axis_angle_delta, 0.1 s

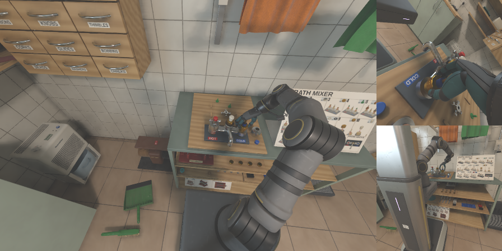R 486 -78 860, 0 0 -100, -14 99 0, 34, tips 13 16 104, 18 62 105, 3 63 104. Base. Camera 16 165 1405, 63 6 -77, 9 -100 0

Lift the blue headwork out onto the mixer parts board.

position: 0.0 0.0 0.3; rotation: 0.00 0.00 1.00 15.5; gripper: 1.9; thumb: 0.2 2.3 -0.7; index: -0.1 -1.5 -0.4; middle: 0.1 -0.6 -0.2
base: 0.0 0.0 0.0
